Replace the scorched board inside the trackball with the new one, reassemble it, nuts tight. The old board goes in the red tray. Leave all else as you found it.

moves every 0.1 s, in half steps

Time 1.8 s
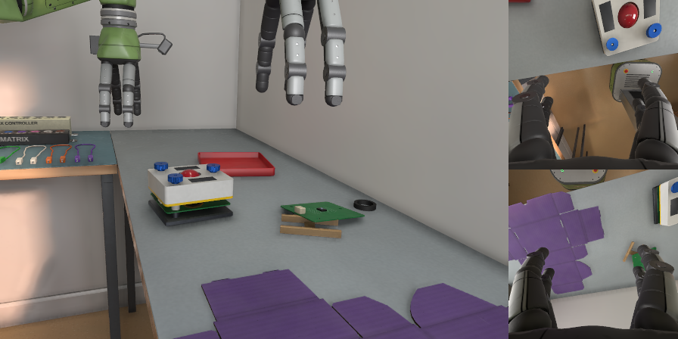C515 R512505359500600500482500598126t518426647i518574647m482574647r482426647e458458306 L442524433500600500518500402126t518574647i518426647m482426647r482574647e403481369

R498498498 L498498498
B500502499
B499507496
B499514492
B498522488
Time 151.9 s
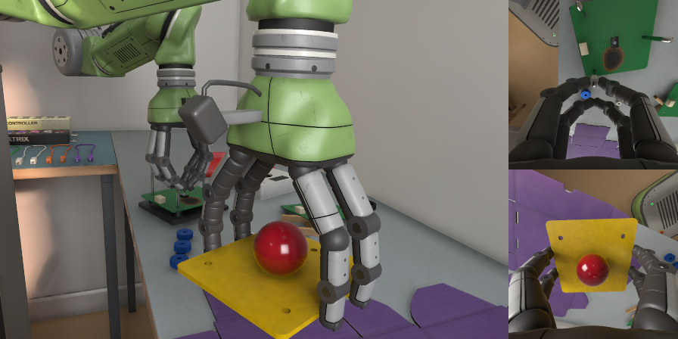C515 R508538323500600500430500571110t519436648i518562647m482562647r482436647e436480350 L473546406506599491584500554008t518513646i518489646m482496646r482507646e413498463

L502440500
L517446488
L537458477
L562476462502502500500
L580490447500504500500
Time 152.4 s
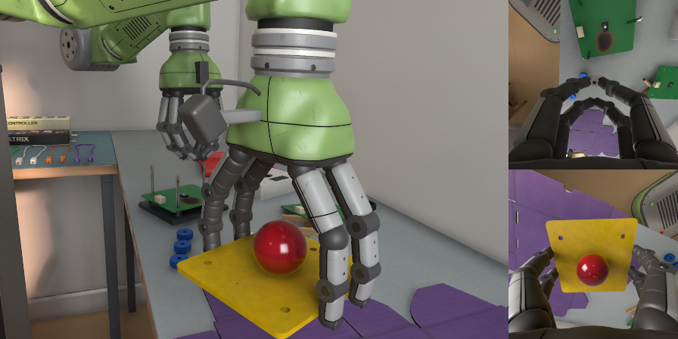C515 R508538323500600500430500571110t519436648i518562647m482562647r482436647e436480350 L481534401506599491584500554008t518513646i518489646m482496646r482507646e422494455

L591498442500504500500
L591500442
L586512445500504498500
Rt500516502r500534502 L576526452
L554552467
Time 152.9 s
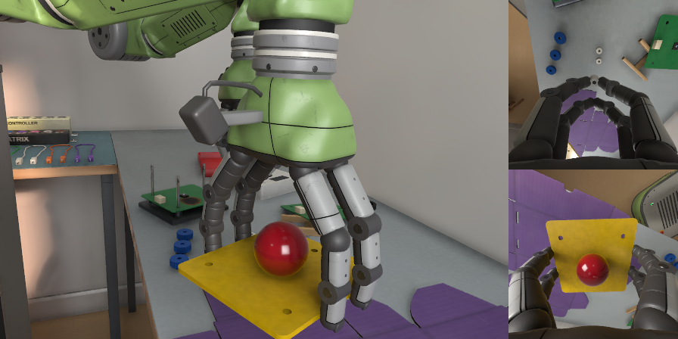C515 R508538323500600500430500571110t519436648i518562647m482562647r482436647e436480350 L504537386504600492586500551008t518513646i518489646m482496646r482507646e442488439

L528576482
L509588495
L500586502
L496572502
L496554502
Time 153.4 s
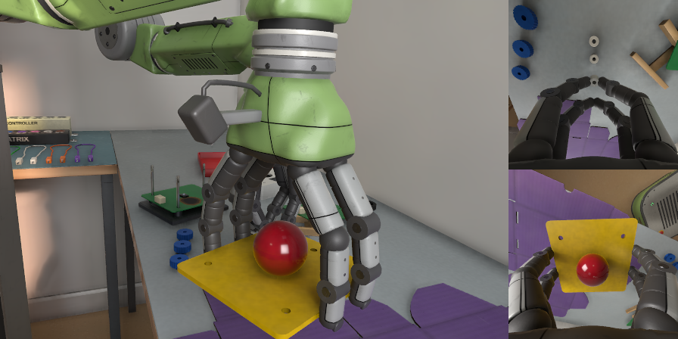C515 R508538323500600500430500571110t519436648i518562647m482562647r482436647e435480350 L508557384505600492586500551008t518513646i518489646m482496646r482507646e445489437

L496534502
L498520502t500491497i500513495m500511495r500489495
L498510502t500497499i500504498m500504498r500496498
Lt500501500i500499500m500499500r500501500
Li500499500m500499500r500501500
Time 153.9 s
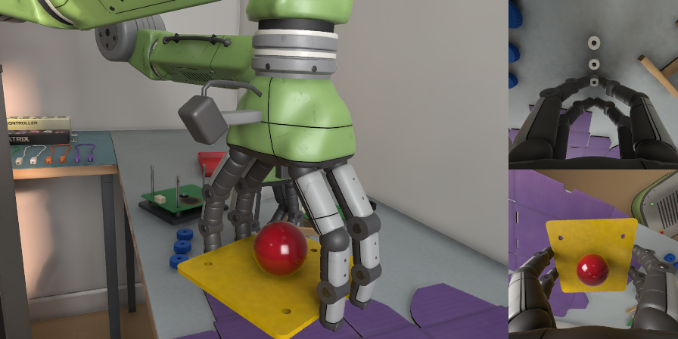C515 R508538323500600500430500571110t519436648i518562647m482562647r482436647e436480350 L508563384505599492586500551010t518514647i518488647m482495646r482508646e445489437

Lt500502500i500499500m500499500r500502500
Lt500502500i500498500m500498500r500502500
Lt500505500i500495500m500493500r500507500
Lm500489500r500508500
L498484502t500501500
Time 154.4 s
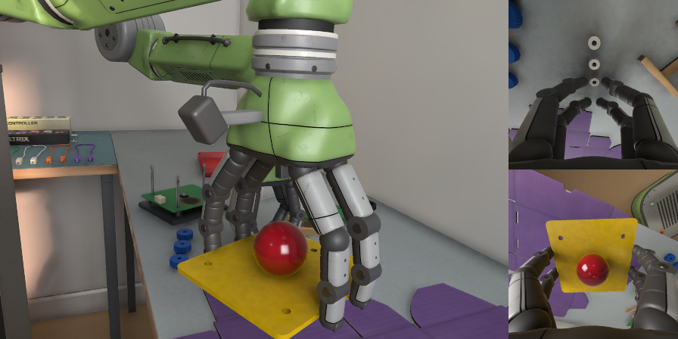C515 R508538323500600500430500571110t519436648i518562647m482562647r482436647e436480350 L508562384506599491586500551020t518519647i518484647m482488646r482514646e445489437

L498464502
L496440502
L495424505t500501500i500499500m500498501r500502501
L487414512t500506500i500493500m500492500r500507500
L477414525502496502500t500512500i500488500m500487500r500513500
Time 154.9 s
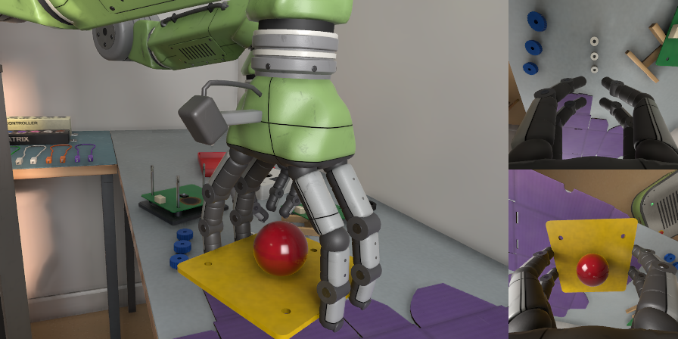C515 R508538323500600500430500571110t519436648i518562647m482562647r482436647e436480350 L507547385506599491586499551024t518520647i518481647m482481647r482519647e443489439

L460438546502492504500t500515500i500484500m500484500r500516500
L442466564504490503500t500517500i500482500m500482500r500518500
L429490576507488505500t500517500i500481500m500482500r500518500
L426500580507486505500t500517500i500481500m500481500r500519500
L424506582505486505500t500517500i500482500m500482500r500519500
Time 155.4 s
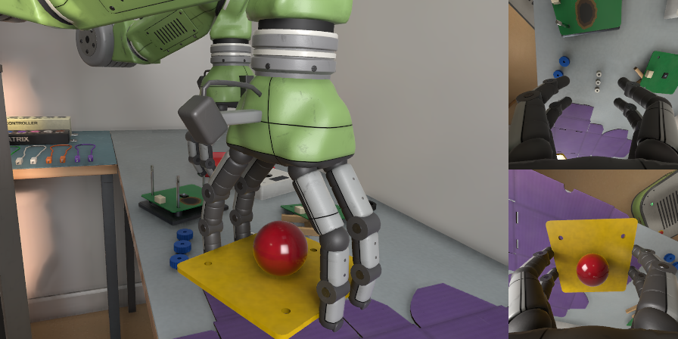C515 R508538323500600500430500571110t519436648i518562647m482562647r482436647e436480350 L493538401505600495581499559077t518547647i518454647m482454647r482546647e430493450

L424506582505486505500t500517500i500482500m500482500r500518500
L426506580507488505500t500516500i500482499m500482499r500518499
L427506578507488505500t500515499i500484499m500484499r500515499
L440506566505488505500t500510499
L454504550503492506500
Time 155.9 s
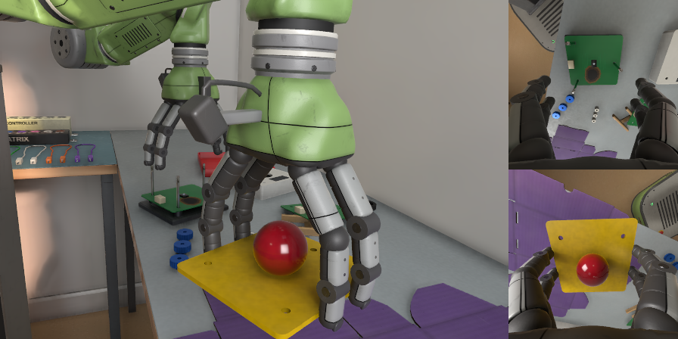C515 R508538323500600500430500571110t519436648i518562647m482562647r482436647e436480350 L474539421501600499573499568126t518572646i518428647m482428646r482572646e411494464

L472502530502496504500t500501500
L487502512502498502500
hold
hold
hold
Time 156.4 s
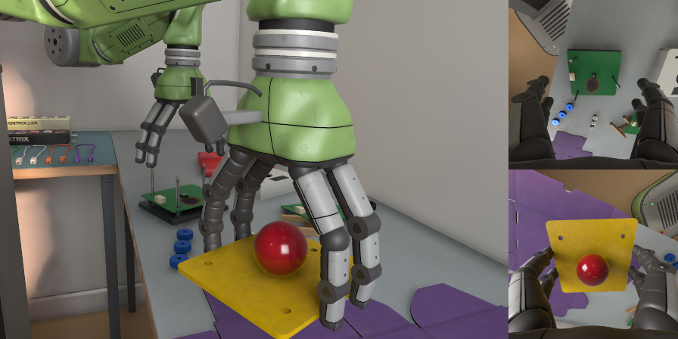C515 R508538323500600500430500571110t519436648i518562647m482562647r482436647e436480350 L471540424500600500572500569126t518573646i518427647m482427646r482573646e408493466

L498516502
L498536502
L498548502
L498552502
L500552502
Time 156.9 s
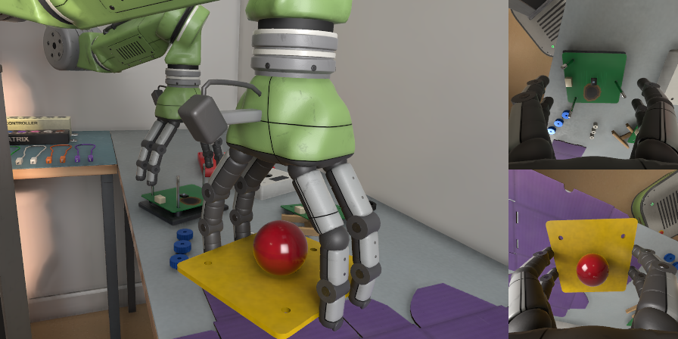C515 R508538323500600500430500571110t519436648i518562647m482562647r482436647e436480350 L471549424499600500572500569126t518573646i518427647m482427646r482573646e407496467

L498546502
L498536502
L498526500t500496500i500503500m500504500r500496500
L498520500t500494500i500505500m500506500r500494500
L498514500t500495500i500505500m500506500r500494500
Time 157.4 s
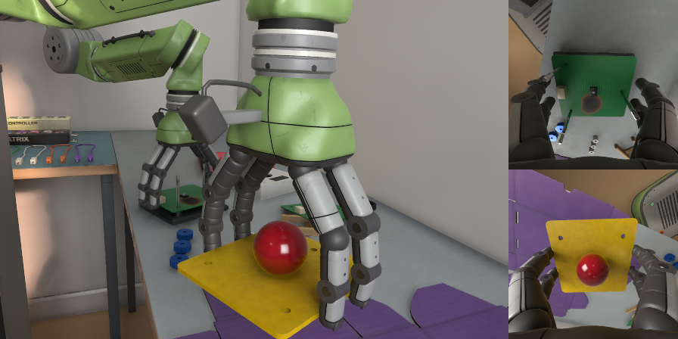C515 R508538323500600500430500571110t519436648i518562647m482562647r482436647e436480350 L471558425500600500572500569124t518569646i518430647m482431646r482569646e407497467

L498508500t500496500i500505500m500505500r500494500
Li500505500m500505500r500497500
Lt500497500i500504500m500501500r500500501
Lt500500501i500502501m500504501r500495502
L498500502t500496502i500507502m500509502r500487502
Lt500492502i500514503m500515503r500482502
Lt500491502i500515503m500517503r500482502
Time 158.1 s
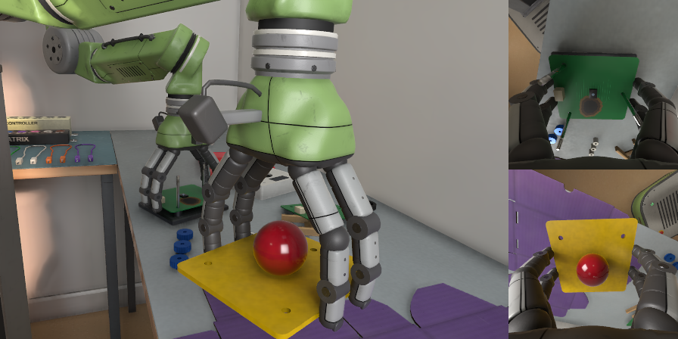C515 R508538323500600500430500571110t519436648i518562647m482562647r482436647e436480350 L471559425500600500572500569114t518565647i518436647m482435647r482564646e407497467

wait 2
L500492500500498500500
L500484502
L500470502
L498460502
L498452500
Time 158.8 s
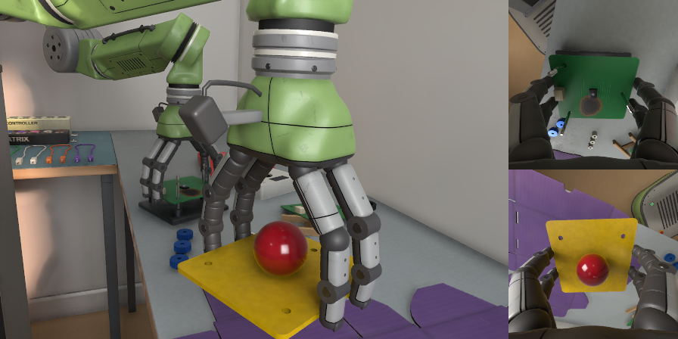C515 R508538323500600500430500571110t519436648i518562647m482562647r482436647e436480350 L471554425500600501571500570114t518565647i518435647m482435647r482564646e407496467

L498452500
L498452500
L500452502
L509454509500502500500
L521460521500504500500
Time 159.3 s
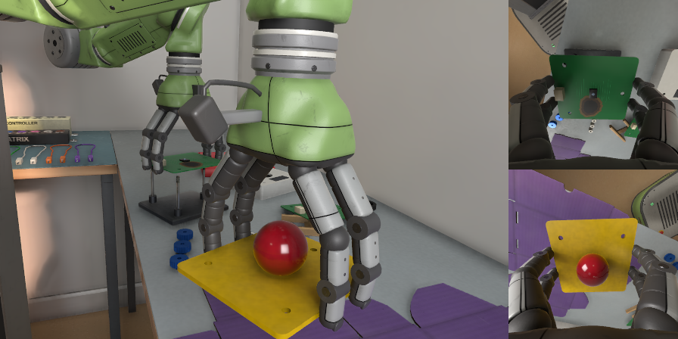C515 R508538323500600500430500571110t519436648i518562647m482562647r482436647e436480350 L472541425500600500572500570114t518565647i518435647m482435647r482564646e408494466

L544472543500510500500
L563488564500516500500
L567496584500520500500
L561498595502522500500
L544498605502522500500
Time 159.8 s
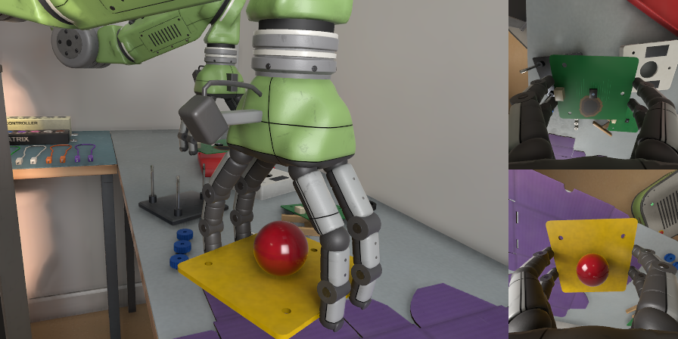C515 R508538323500600500430500571110t519436648i518562647m482562647r482436647e436480350 L487538443499600500581501559114t518565647i518435647m482435647r482564646e415494463

L529498611502522498500
Re502496500 L515500615502522498500e511514505
L507500616502522498500
L499500615502522500500
L495498616502522500500
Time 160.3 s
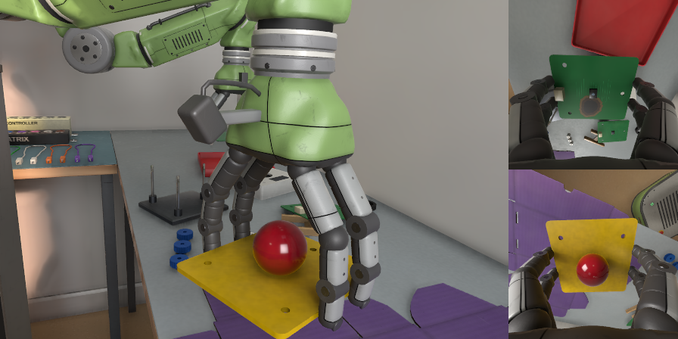C515 R508538323500600500430500571110t519436648i518562647m482562647r482436647e436479350 L491538472500600499591500541114t518565647i518435647m482435647r482564646e418496464

L495498616502522500500
L493502614502522500500
L494510610502520500500
L495520600502518500500
L495532567504514499500
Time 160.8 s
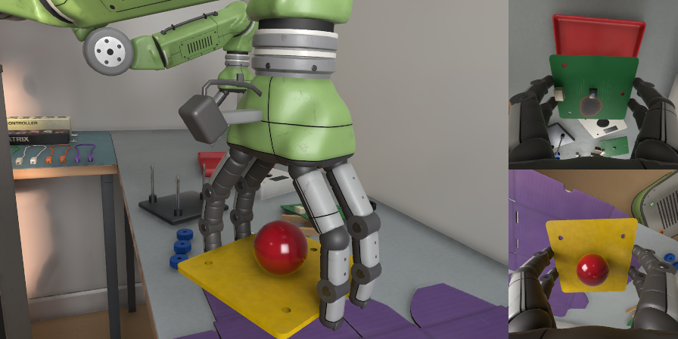C515 R508538323500600500430500571110t519436648i518562647m482562647r482436647e436479350 L490540501500600499597501523114t518565647i518435647m482435647r482564646e424497469

L496540533
L497528510
hold
hold
hold
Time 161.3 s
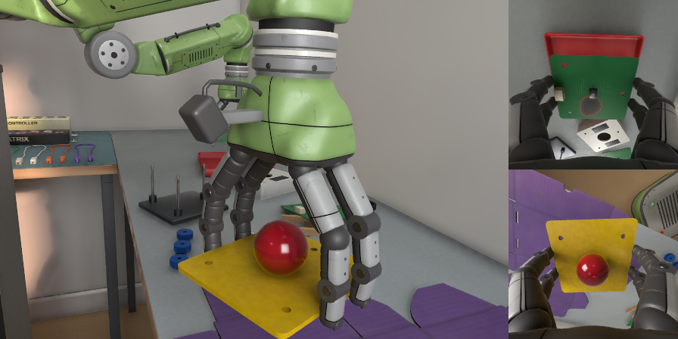C515 R508538323500600500430500571110t519436648i518562647m482562647r482436647e436479350 L490546506500600500598500520114t518565647i518435647m482435647r482564646e424498470

hold
hold
L498500498
L498500496
hold
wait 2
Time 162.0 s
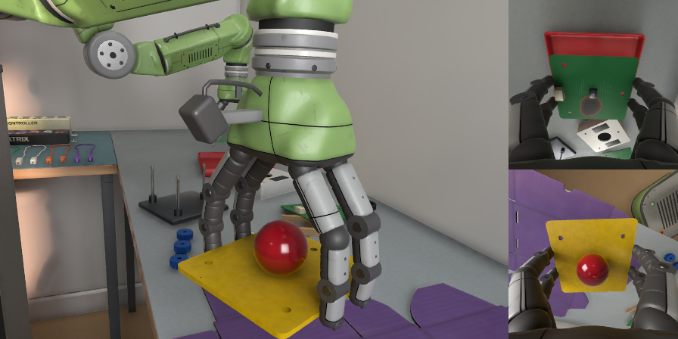C515 R508538323500600500430500571110t519436648i518562647m482562647r482436647e436479350 L490546505500600501598500520114t518565647i518435647m482435647r482564646e423498469

L500518498
L501538496
L499548496
L500550498
L498546498500498498500
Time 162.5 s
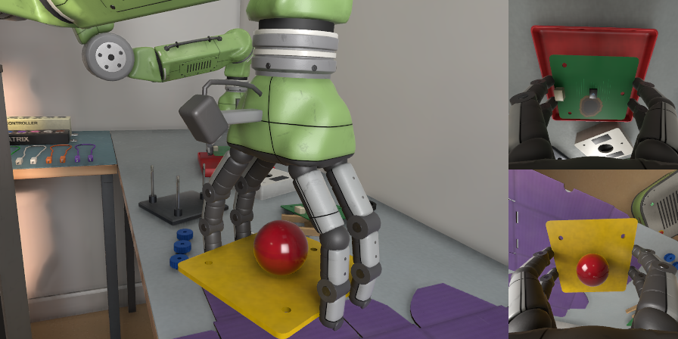C515 R508538323500600500430500571110t519436648i518562647m482562647r482436647e436479350 L491556505500600500598500520114t518565647i518435647m482435647r482564646e423500469

L498538500
L498526500
L498516500500500500500t500495501i500511502m500513502r500487502
L498508500t500498500i500504501m500504501r500496501
Lt500501500i500499500m500499500r500501500
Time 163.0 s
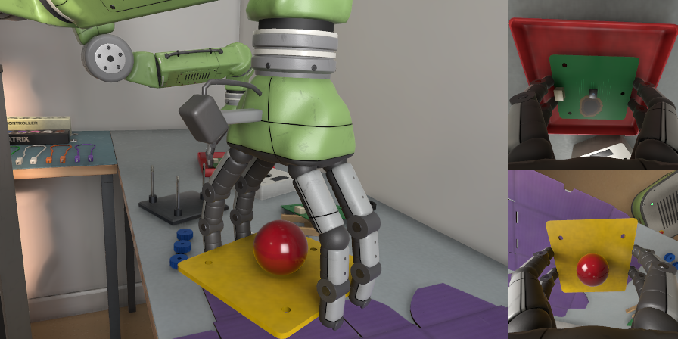C515 R508538323500600500430500571110t519436648i518562647m482562647r482436647e436479350 L491562505500600500598500521114t518566647i518435647m482435647r482565646e422500469

Lt500501500i500499500r500501500
Lt500502500i500498500m500498500r500501500
hold
hold
L498496498i500499500
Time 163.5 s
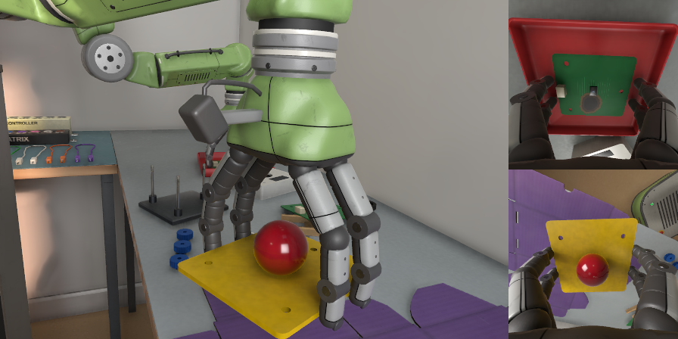C515 R508538323500600500430500571110t519436648i518562647m482562647r482436647e436479350 L491562505500600500598500521119t518568647i518433647m482433646r482567646e422500469

L498480498i500499500
L500460498r500501500
L503436494
L506426481498498500500t500497499i500501499m500503500r500495500
L518442451496496501500t500491499i500507499m500509500r500489500
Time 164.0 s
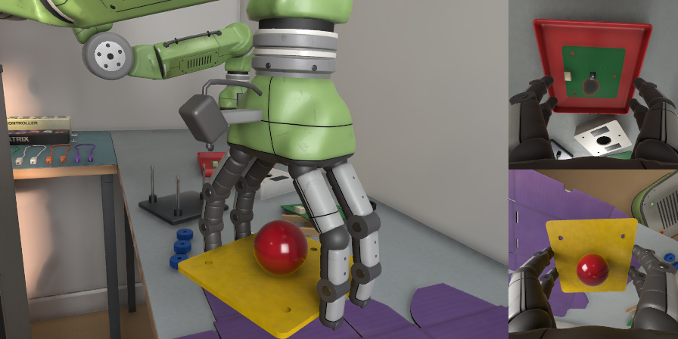C515 R508538323500600500430500571110t519436648i518562647m482562647r482436647e436479350 L492549502500600500597500522116t518566647i518434647m482435647r482564646e423499469

L529464426494494501500t500488500i500511500m500512500r500486501
L537484409494492501500t500490500i500512500m500512500r500486500
L540494402494490501500t500494500i500512500m500512500r500487500
L539500400494490501500t500496500i500512500m500512500r500488500
L538500402492490499500t500495500i500512500m500512500r500487500
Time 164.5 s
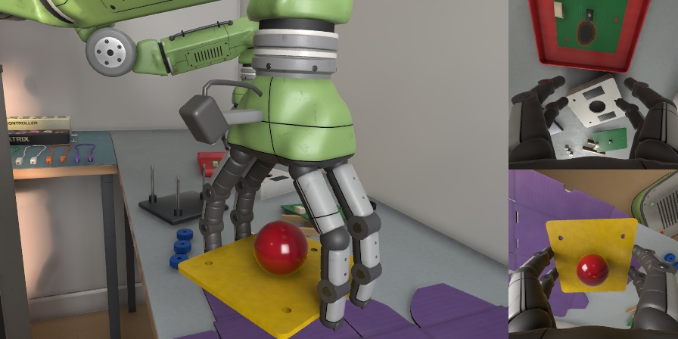C515 R508538323500600500430500571110t519436648i518562647m482562647r482436647e436479350 L502546477500600496595502530085t518553647i518452647m482454646r482544646e427497466

L538500402492490499500t500493500i500512500m500512500r500488500
L538500402492492499500t500491500i500512500m500512500r500488500
L538500402494492499500t500491500i500512500m500512500r500488500
L540500402494490499500t500491500i500512500m500512500r500488500
L540498402492490497500t500489500i500512500m500512500r500494500
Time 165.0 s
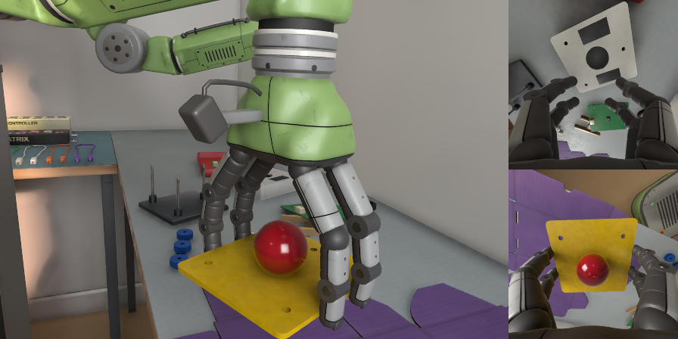C515 R508538323500600500430500571110t519436648i518562647m482562647r482436647e436479350 L513547450500600491593503538053t518539647i518470647m482472647r482526646e435495462

L538498402492490497500t500488500i500507500m500505500r500495500
L538498402492492499500t500488500i500505500m500505500r500497500
L538500404494492499500t500491500i500501500m500501500r500499500
L536500407494490497500t500497499i500508498m500508498r500493498
L535498413494490497500t500498500i500502500m500502500r500499500
